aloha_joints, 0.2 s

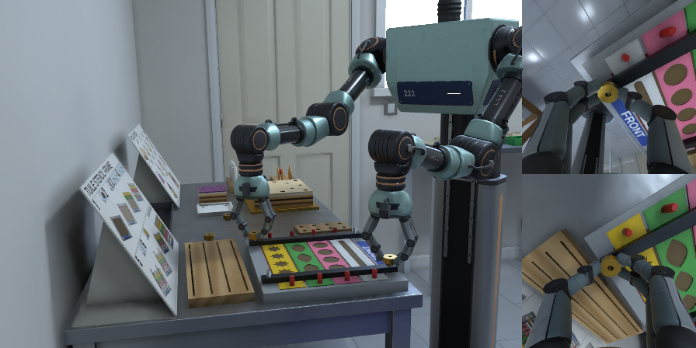R joints 52 -6 40 -4 -92 -115, 657 -177 61, -1 0 -100, -49 87 0, 20, tips 0 -19 145, 12 18 146, -12 19 146. L joints 30 -10 77 -9 -107 115, 568 164 61, 0 0 -100, 38 -92 0, 21, tips 0 20 144, 12 -18 146, -12 -18 146. Torso joints 800. Base. Camera 1433 750 450, -64 -74 -20, -75 66 -3
[0.528, -0.175, 1.339, -0.158, -1.870, 2.004, 0.17, 0.000, 0.020, 0.144, 0.012, -0.018, 0.146, -0.012, -0.018, 0.146, 0.905, -0.104, 0.698, -0.064, -1.607, -2.008, 0.16, 0.000, -0.019, 0.145, 0.012, 0.018, 0.146, -0.012, 0.019, 0.146, 0.800, 0.000, 0.000, 0.000]

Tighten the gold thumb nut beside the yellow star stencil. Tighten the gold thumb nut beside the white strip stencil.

[0.526, -0.176, 1.342, -0.161, -1.871, 1.489, 0.03, 0.000, -0.007, 0.131, 0.012, 0.003, 0.138, -0.012, 0.003, 0.137, 0.894, -0.107, 0.720, -0.071, -1.613, -1.494, 0.04, 0.000, 0.000, 0.136, 0.012, 0.005, 0.141, -0.012, 0.004, 0.140, 0.800, 0.000, 0.000, 0.000]
